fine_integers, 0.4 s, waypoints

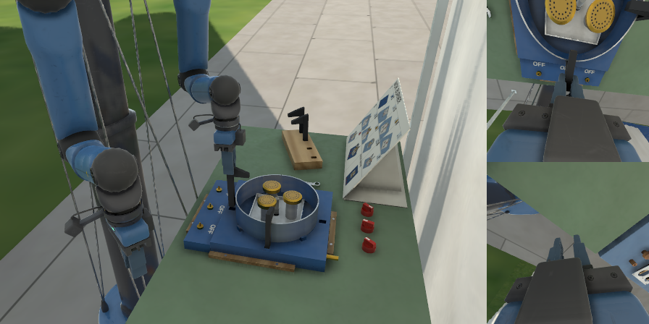R 328 -321 182, 0 0 -100, 94 -35 1, 24. L 269 83 173, 6 -5 -100, 34 -94 7, 12. Base. Camera 832 -678 768, -48 71 -52, 83 55 -1
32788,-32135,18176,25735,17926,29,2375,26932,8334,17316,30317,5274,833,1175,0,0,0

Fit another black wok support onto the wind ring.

32800,-32186,18156,25739,17929,33,2375,26944,8310,16735,30316,5299,851,0,0,1,-2
